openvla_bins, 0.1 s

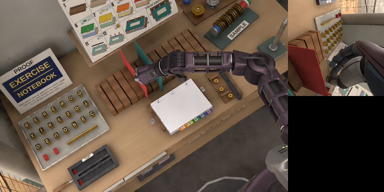R -5 -85 1349, -29 -23 93, -78 61 -9, 14, tips 12 26 105, 20 52 105, 5 52 105, -8 34 55, -18 32 50. Base. Camera 1413, -9 -38 -92

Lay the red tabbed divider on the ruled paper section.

126 130 136 125 129 131 44 128 128 128 128 128 128 128 128 128 128 128 128 128 128 128 128 128 128
